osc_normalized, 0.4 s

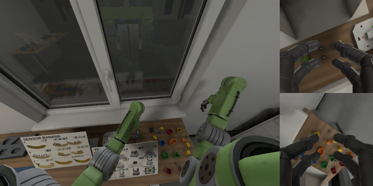R 432 -529 345, 0 0 -100, -80 -60 0, 23, tips 18 -20 147, 18 20 147, -18 20 147, -18 -20 147. L 383 26 192, -25 21 -94, 40 91 9, 22, tips 18 19 147, 18 -19 147, -18 -19 146, -18 19 147. Base. Camera 112 -10 920, 68 -7 -73, -10 -100 0

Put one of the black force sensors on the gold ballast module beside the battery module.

[0.002, 0.000, -0.001, 0.000, 0.000, 0.000, 0.63, 0.000, 0.000, 0.000, 0.000, 0.000, 0.000, 0.000, 0.000, 0.000, 0.000, 0.000, 0.000, -0.050, 0.000, -0.482, 0.008, 0.307, -0.001, 0.65, 0.000, 0.000, 0.000, 0.000, 0.000, 0.000, 0.000, 0.000, 0.000, 0.000, 0.000, 0.000, 0.000, 0.000, 0.000]
